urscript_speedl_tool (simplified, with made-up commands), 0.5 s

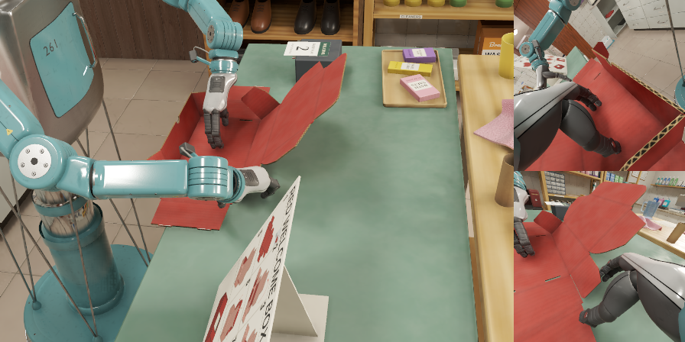R -88 801 938, -24 87 44, 90 3 43, 73, tips 15 2 124, 21 90 125, 4 91 125. L -146 813 1185, 5 100 -2, 20 1 98, 76, tips 16 0 124, 21 -90 125, 4 -90 125. Base. Camera 1690, -5 62 78, 100 7 0

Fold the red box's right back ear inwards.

right: speedl(in_tool([0.001, 0.000, 0.001, 0.00, 0.00, 0.00]), a=5)
right: rq_move(60)
right: set_thumb([0.000, 0.000, 0.000])
right: set_index([0.000, 0.000, 0.000])
right: set_middle([0.000, 0.000, 0.000])
left: speedl(in_tool([0.000, 0.000, -0.001, -0.01, -0.01, 0.00]), a=5)
left: rq_move(94)
left: set_thumb([-0.001, -0.008, 0.002])
left: set_index([0.000, -0.002, 0.002])
left: set_middle([0.000, 0.000, 0.000])
set_base([0.000, 0.000, 0.000])
